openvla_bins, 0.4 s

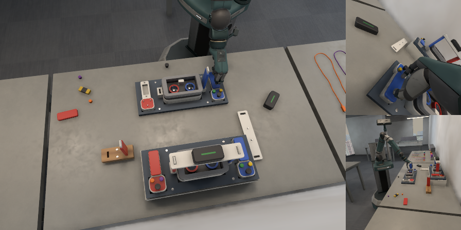R 183 -163 902, -10 41 91, 18 90 -39, 21, tips 16 21 124, 16 72 125, 6 43 73. Base. Camera 826, 3 -39 -92

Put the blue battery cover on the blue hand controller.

128 128 128 126 129 130 89 128 128 128 128 128 128 128 128 128 128 128 128
